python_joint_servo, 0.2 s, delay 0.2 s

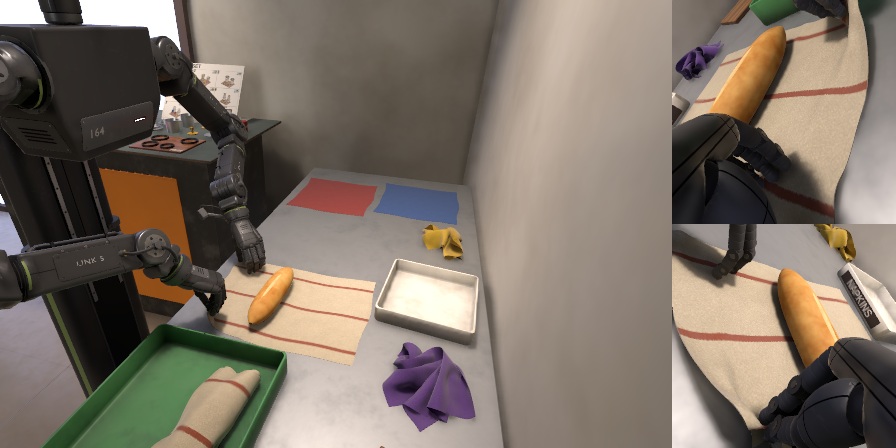R joints 31 51 -84 120 9 -47 49, 343 -99 832, 0 0 -100, 77 64 0, 0, tips 11 36 105, 20 41 105, 5 43 107, -11 38 102, -23 40 92. L joints 11 46 -66 119 5 -48 39, 326 91 813, 1 -1 -100, -79 61 -2, 53, tips 12 -6 105, 18 -72 105, 3 -72 105, -11 -72 102, -23 -74 92. Torso joints 829. Base. Camera 755 -643 1383, -22 85 -48, 97 26 3
right.servo_j([0.540, 0.894, -1.463, 2.097, 0.161, -0.814, 0.847])
right.gripper.move(0.000)
right.move_thumb(0.011, 0.036, 0.105)
right.move_index(0.020, 0.041, 0.105)
right.move_middle(0.005, 0.043, 0.107)
right.move_ring(-0.011, 0.038, 0.102)
right.move_little(-0.023, 0.040, 0.092)
left.servo_j([0.192, 0.811, -1.149, 2.071, 0.086, -0.834, 0.689])
left.gripper.move(0.053)
left.move_thumb(0.012, -0.006, 0.105)
left.move_index(0.018, -0.072, 0.105)
left.move_middle(0.003, -0.072, 0.105)
left.move_ring(-0.011, -0.072, 0.102)
left.move_little(-0.023, -0.074, 0.092)
torso.move(0.829)
base.move(0.000, 0.000, 0.000)

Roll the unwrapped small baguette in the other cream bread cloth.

right.servo_j([0.541, 0.894, -1.463, 2.096, 0.163, -0.814, 0.847])
right.move_thumb(0.015, 0.058, 0.095)
right.move_index(0.016, 0.030, 0.100)
right.move_middle(0.004, 0.034, 0.102)
right.move_ring(-0.011, 0.039, 0.102)
left.servo_j([0.192, 0.806, -1.149, 2.060, 0.085, -0.828, 0.688])
left.gripper.move(0.045)
left.move_thumb(0.013, -0.012, 0.104)
left.move_index(0.018, -0.067, 0.105)
left.move_middle(0.003, -0.067, 0.105)
left.move_ring(-0.011, -0.067, 0.102)
left.move_little(-0.023, -0.071, 0.092)
